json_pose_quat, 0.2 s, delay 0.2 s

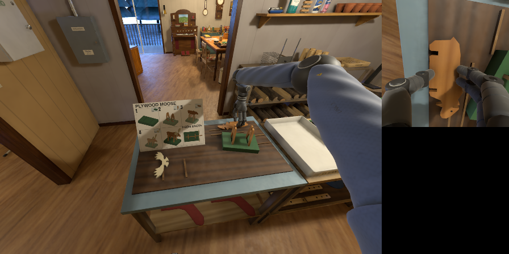R 993 -209 47, -12 -4 -99, -95 -30 13, 50, tips 0 -36 177, 15 35 178, -15 37 178. Base. Head 9 41. Camera 143 9 699, 74 12 -66, 16 -99 0
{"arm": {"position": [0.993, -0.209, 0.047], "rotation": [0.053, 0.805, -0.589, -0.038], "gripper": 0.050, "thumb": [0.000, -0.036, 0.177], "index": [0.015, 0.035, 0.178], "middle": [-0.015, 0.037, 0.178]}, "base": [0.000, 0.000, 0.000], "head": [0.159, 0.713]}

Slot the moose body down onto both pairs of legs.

{"arm": {"position": [0.983, -0.210, 0.117], "rotation": [-0.014, 0.803, -0.591, -0.073], "gripper": 0.035, "thumb": [0.000, -0.009, 0.168], "index": [0.015, 0.014, 0.172], "middle": [-0.015, 0.016, 0.172]}, "base": [0.000, 0.000, -0.001], "head": [0.157, 0.713]}
